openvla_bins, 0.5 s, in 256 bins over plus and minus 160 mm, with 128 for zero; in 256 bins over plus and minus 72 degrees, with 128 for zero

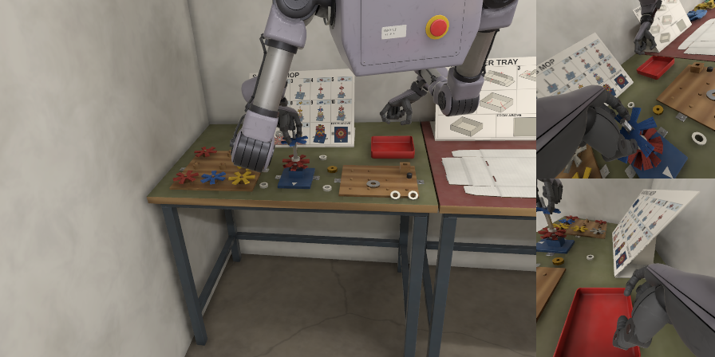R 468 -196 1590, -11 98 14, -79 -17 58, 21, tips 15 22 108, 23 71 109, 5 43 74, -11 40 66, -27 37 59. L 83 -133 1424, 26 90 35, -55 43 -72, 18, tips 15 -23 124, 22 -67 125, 5 -45 63, -12 -43 56, -28 -40 51. Base. Camera 1494, -10 -88 -47

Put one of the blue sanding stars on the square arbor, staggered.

128 128 128 128 128 128 56 128 128 128 128 128 128 128 128 128 128 128 128 128 128 128 132 165 148 119 133 120 6 128 128 128 128 128 128 128 128 128 128 128 128 128 128 128 128 128 128
